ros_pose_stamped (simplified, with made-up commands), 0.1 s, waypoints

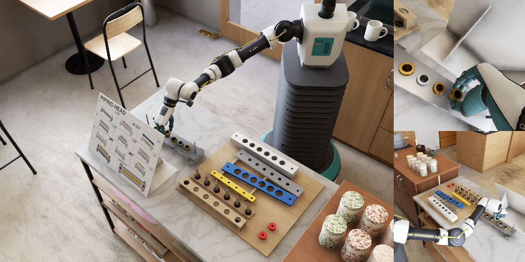R 477 -712 880, -2 1 -100, 83 -56 -2, 22, tips 15 26 125, 24 62 126, 6 63 125, -10 43 56, -22 42 51. Base. Camera 1661 -369 2160, -68 -12 -73, -11 99 -6
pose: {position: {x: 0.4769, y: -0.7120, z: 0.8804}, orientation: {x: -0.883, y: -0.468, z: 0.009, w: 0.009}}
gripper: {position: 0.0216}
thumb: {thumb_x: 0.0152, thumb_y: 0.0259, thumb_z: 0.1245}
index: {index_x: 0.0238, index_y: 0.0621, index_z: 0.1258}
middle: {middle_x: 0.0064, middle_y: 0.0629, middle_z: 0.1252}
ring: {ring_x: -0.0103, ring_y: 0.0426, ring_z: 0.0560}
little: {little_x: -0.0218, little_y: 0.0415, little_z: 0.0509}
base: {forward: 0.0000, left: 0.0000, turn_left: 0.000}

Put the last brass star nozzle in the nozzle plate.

pose: {position: {x: 0.4771, y: -0.7118, z: 0.8618}, orientation: {x: -0.882, y: -0.472, z: 0.006, w: 0.005}}
gripper: {position: 0.0078}
thumb: {thumb_x: 0.0157, thumb_y: 0.0274, thumb_z: 0.1240}
index: {index_x: 0.0238, index_y: 0.0617, index_z: 0.1253}
middle: {middle_x: 0.0065, middle_y: 0.0624, middle_z: 0.1247}
ring: {ring_x: -0.0096, ring_y: 0.0412, ring_z: 0.0565}
little: {little_x: -0.0213, little_y: 0.0412, little_z: 0.0510}
base: {forward: 0.0000, left: -0.0001, turn_left: 0.000}
